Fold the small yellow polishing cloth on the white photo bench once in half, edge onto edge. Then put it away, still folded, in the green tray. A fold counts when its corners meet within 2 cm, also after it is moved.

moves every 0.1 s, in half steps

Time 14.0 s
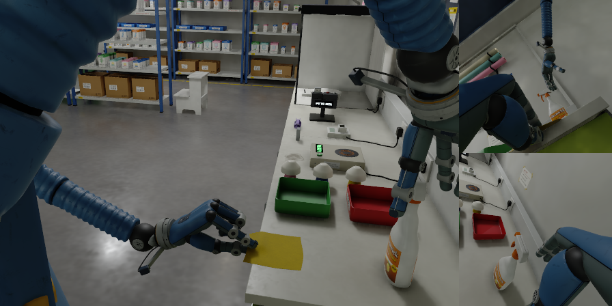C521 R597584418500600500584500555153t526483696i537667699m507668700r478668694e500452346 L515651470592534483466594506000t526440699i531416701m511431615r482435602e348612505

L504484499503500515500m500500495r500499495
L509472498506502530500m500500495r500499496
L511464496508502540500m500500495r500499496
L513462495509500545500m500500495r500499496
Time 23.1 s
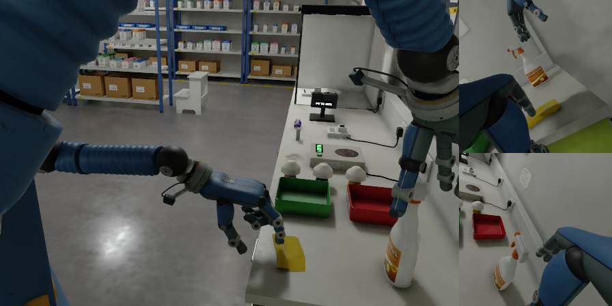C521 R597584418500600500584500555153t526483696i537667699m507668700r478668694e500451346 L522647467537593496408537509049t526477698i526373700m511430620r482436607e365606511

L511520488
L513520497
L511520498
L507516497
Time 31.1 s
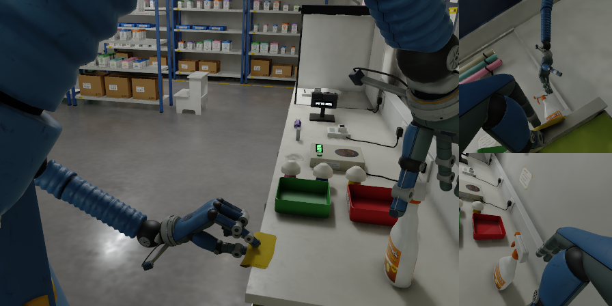C521 R597584418500600500584500555153t526483696i537667699m507668700r478668694e500452346 L516651470591533475468594509000t526446698i530412701m511430620r482436607e353610508

Lt500496500i501506500
Lt500496500i501506499
L496496497t500496500i501505499
Lt500495500
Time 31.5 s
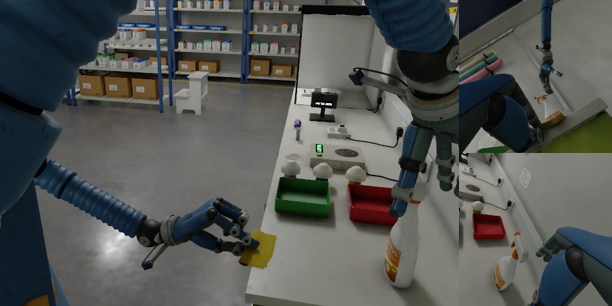C521 R597584418500600500584500555153t526483696i537667699m507668700r478668694e500452346 L516651470591533475468594509000t527442698i531416700m511430620r482436607e353609508

L496496497t500494500i500503499
Lt500493500
Lt501494498i501506498m500500499r500500499
Lt501491497i502512497m500500495r500500496
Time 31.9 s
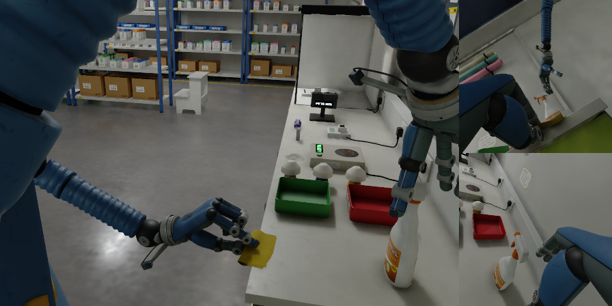C521 R597584418500600500584500555153t526483696i537667699m507668700r478668694e500452346 L515651470591533475468594509000t526440699i530415701m511430619r482436606e353609508

Lt501488496i502516495m500501495r500500495
Li502515495m500501495r500500495
Lm500500495r500500495
Lm500500495r500499495
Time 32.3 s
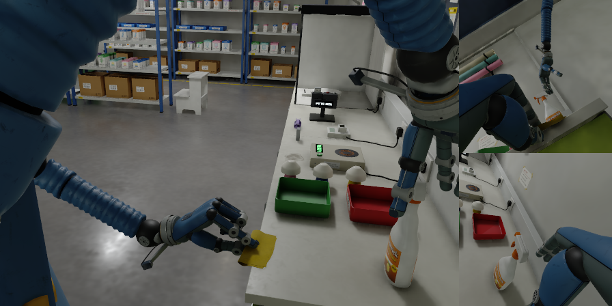C521 R597584418500600500584500555153t526483696i537667699m507668700r478668694e500452346 L515651470591533475468594509000t526441699i530416701m511431612r482435599e353609508

Lm500500495r500499496
Lt501486496m500500495r500499496e517492508
Lm500500495r500499496e525480519
Lm500500495r500499496e533470527
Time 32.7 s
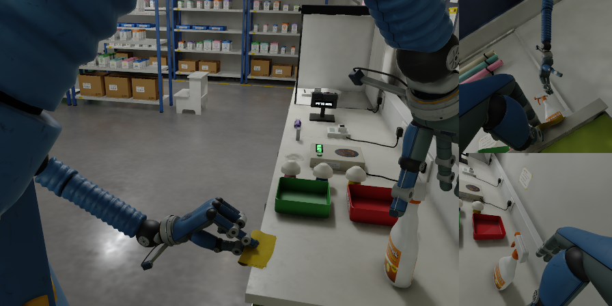C521 R597584418500600500584500555153t526483696i537667699m507668700r478668694e500452346 L515651470591532475469595509000t526441699i530416701m511431605r482434593e354608510

Lm500499496r500499497e537466530
Lm500498498r500498498e539464529
Lm500498498r500498498e541462529
Lm500498499e543462527
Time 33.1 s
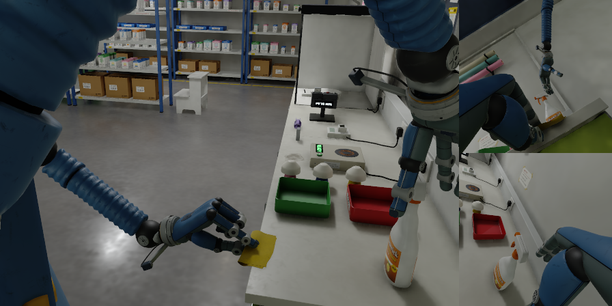C521 R597584418500600500584500555153t526483696i537667699m507668700r478668694e500451346 L515651470591532475469595509000t526441699i530416701m511429601r481431590e359602515

Le546462526
Le546462524
Le546462522
Le549464520
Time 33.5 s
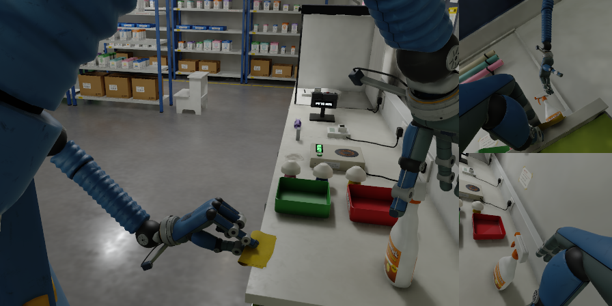C521 R597584418500600500584500555153t526483696i537667699m507668700r478668694e500451346 L515651470591532475469595509000t526441699i530416701m511428601r481431590e365595519

Le549464518
Le552464517
Le554462515
Le557462512
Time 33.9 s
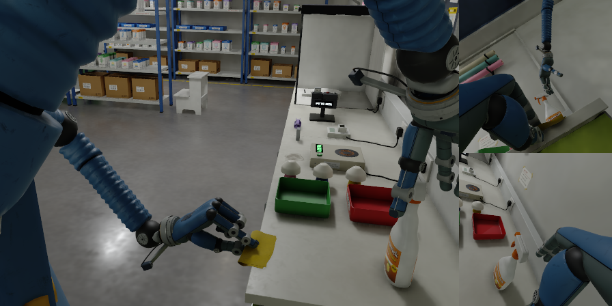C521 R597584418500600500584500555153t526483696i537667699m507668700r478668694e500452346 L515651470591532475469595509000t526441699i530416701m511428601r481431590e373588522

Le557462510
Le560462508
Le562464505
Le563464503
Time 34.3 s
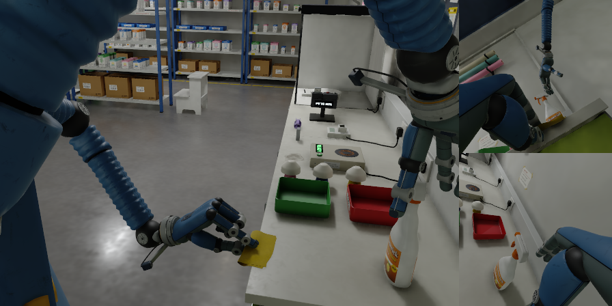C521 R597584418500600500584500555153t526483696i537667699m507668700r478668694e500452346 L515651471591532475469595509000t526441699i530416701m511428601r481431590e382581524

Le566464499
Le566464497
L501498496e569464494
Le571466490
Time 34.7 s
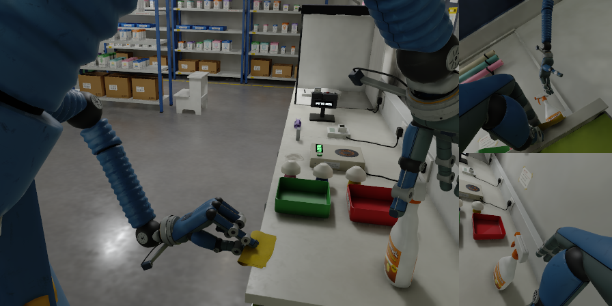C521 R597584418500600500584500555153t526483696i537667699m507668700r478668694e500451346 L515651471591532475469595509000t526441699i530416701m511428601r481431590e392575524

Le572466486
Le573468483
Le574470479
L501492494502500502500e574464479
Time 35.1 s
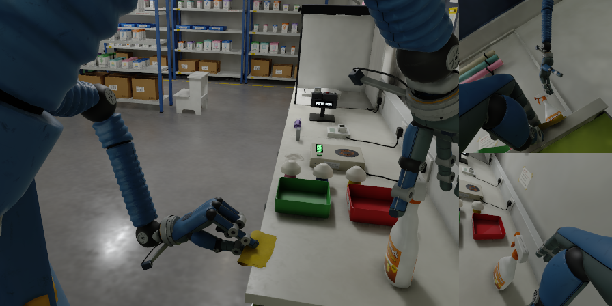C521 R597584418500600500584500555153t526483696i537667699m507668700r478668694e500451346 L515651471591532475469595509000t526441699i530416701m511428601r481431590e403568522

L503476495502500509500e559440490
L505456495505498517500e533412507
L509432496506496530500
L513418497507494536500
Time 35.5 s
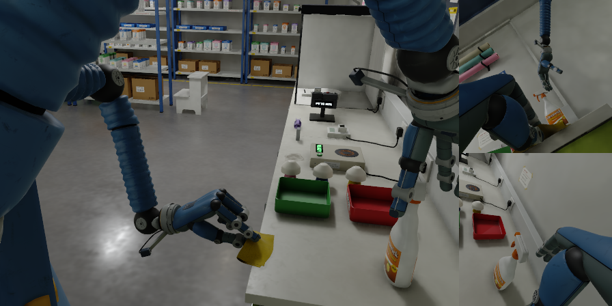C521 R598584418500600500584500555153t526483696i537667699m507668700r478668694e500451346 L516644471587543478458590510000t526441699i530416701m511428601r481431590e410554523

L515412499506490540500
L516418501502484537500
L520426504499478533500
L521438508496474530500
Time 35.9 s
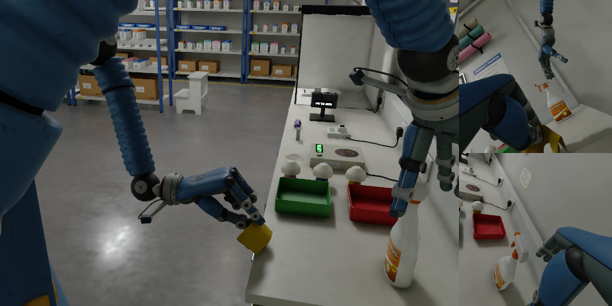C521 R597584418500600500584500555153t526483696i537667699m507668700r478668694e500451346 L519632473577563488438578505000t526441699i530416701m511428601r481431590e406529526

L522446511495470525500
L524454511495468523500
L524460513496466522500
L525466516494464519500
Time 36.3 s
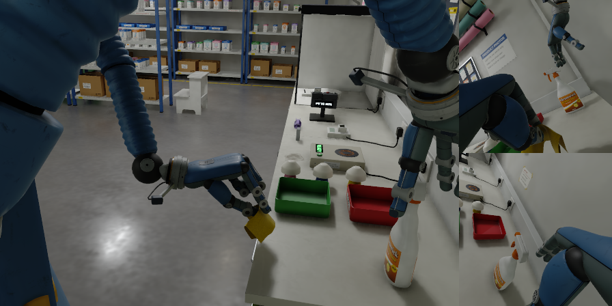C521 R597584418500600500584500555153t526483696i537667699m507668700r478668694e500451346 L522626476569572498428569491000t526441699i530416701m511428601r481431590e407515524

L527470516494462517500e538464473
L527474516495462515500e545470469
L529478518495460515500
L529480518495460513500
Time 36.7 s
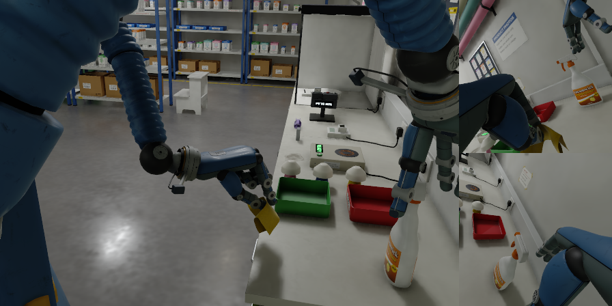C521 R598584418500600500584500555153t526483696i537667699m507668700r478668694e500451346 L527622480558580511425559468000t526441699i530416701m511428601r481431590e413508519

L531482519495460513500
L531484519495460513500
L533484519493460513500
L535484520493460513500
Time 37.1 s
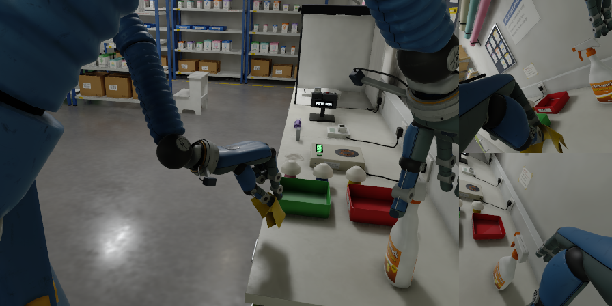C521 R598584418500600500584500555153t526483696i537667699m507668700r478668694e500451346 L531620484549585519430551451000t526441699i530416701m511428601r481431590e423503512

L534486521493460513500
L534488521493460513500
L534490521493460513500
L536492522493460513500e552512458
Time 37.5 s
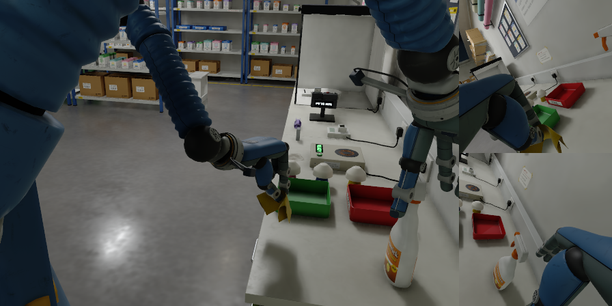C521 R598584418500600500584500555153t526483696i537667699m507668700r478668694e500451346 L538619489534590525442542430000t526441699i530416701m511428601r481431590e431500504

L538494522493460513500
L540496523491460512500
L542496525491462512500
L542498523491462512500
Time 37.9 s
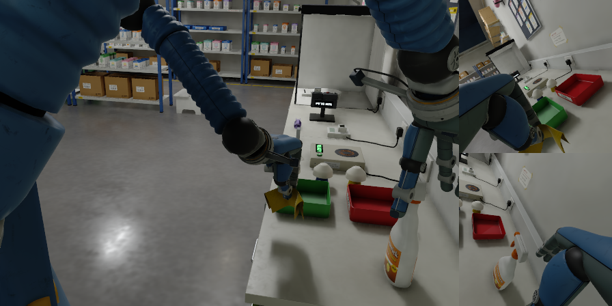C521 R598585418500600500584500555153t526483696i537667699m507668700r478668694e500451346 L544619493520594526457532415000t526441699i530416701m511428601r481431590e439502496

L546500524491462512500
L548504524490464510500
L548506526490470508500
L542510523488476508500
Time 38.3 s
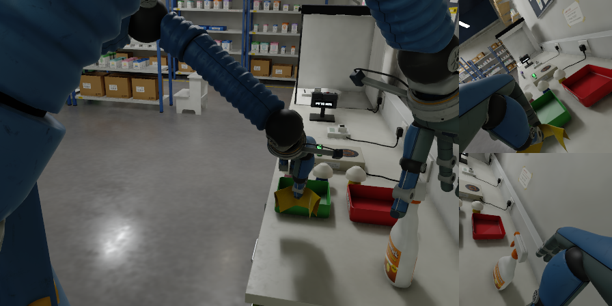C521 R598585418500600500584500555153t526483696i537667699m507668700r478668694e500451346 L552621497506597522475523406000t526441699i530416701m511428601r481431590e448508488

L532512523489484504500
L520512521492492500500
hold
L500502508
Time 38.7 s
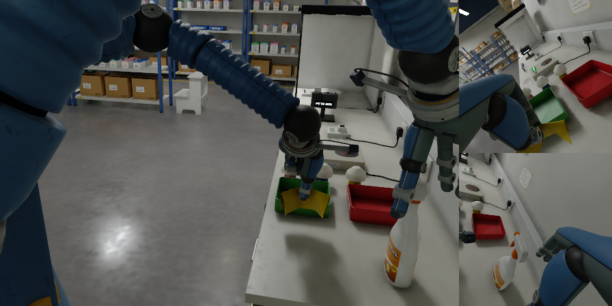C521 R598585418500600500584500555153t526483696i537667699m507668700r478668694e500451346 L556623499502599517480517404000t526441699i530416701m511428601r481431590e451513486

hold
hold
hold
L498496502500500500500
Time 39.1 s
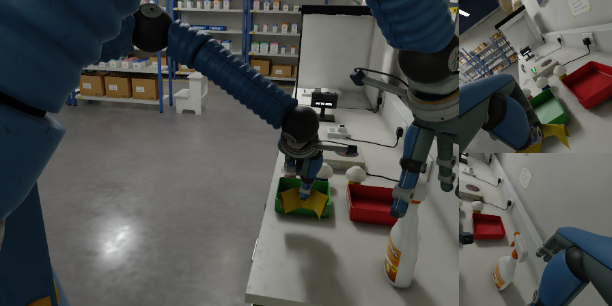C521 R598584418500600500584500555153t526483696i537667699m507668700r478668694e500451346 L556623500504598518479518404000t526441699i530416701m511428601r481431590e451513486

hold
hold
hold
hold
